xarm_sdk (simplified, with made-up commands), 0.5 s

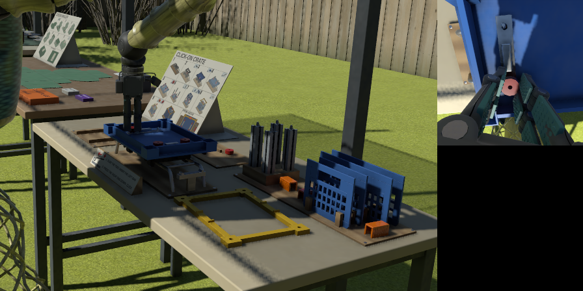R 524 67 128, 1 0 -100, -33 -94 0, 23. Base. Camera -112 -1554 562, 48 83 -27, 87 -49 5
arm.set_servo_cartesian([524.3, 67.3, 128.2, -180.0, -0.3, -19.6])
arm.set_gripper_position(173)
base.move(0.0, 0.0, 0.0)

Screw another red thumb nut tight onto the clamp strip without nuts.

arm.set_servo_cartesian([523.6, 68.3, 128.2, -179.7, 0.3, -64.3])
arm.set_gripper_position(130)
